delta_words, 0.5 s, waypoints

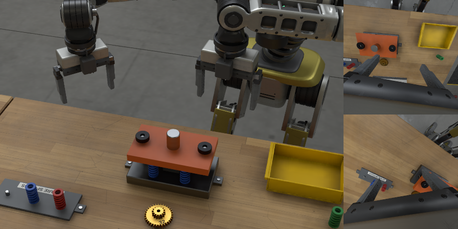R -208 762 1004, 0 100 0, 89 0 46, 110. L 115 701 899, 0 100 0, 92 0 -40, 110. Base. Camera 972, 0 64 77, 100 1 0

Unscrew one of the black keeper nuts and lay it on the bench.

R right 7 down 6 near 5 cw 22 close 10 L left 12 down 31 away 2 cw 14 close 29
